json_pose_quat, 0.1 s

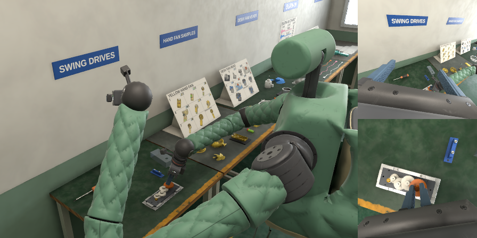R 613 -105 63, 35 9 -93, 26 -97 0, 13. L 629 157 590, 65 -66 -39, -74 -67 -10, 110. Base. Camera 14 1001 1022, 39 -80 -45, -90 -44 0
{"right": {"position": [0.613, -0.105, 0.063], "rotation": [0.024, -0.974, -0.128, -0.183], "gripper": 0.013}, "left": {"position": [0.629, 0.157, 0.590], "rotation": [0.186, 0.750, -0.362, 0.522], "gripper": 0.110}, "base": [0.000, 0.000, 0.000]}

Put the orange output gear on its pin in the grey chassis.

{"right": {"position": [0.612, -0.105, 0.061], "gripper": 0.053}}
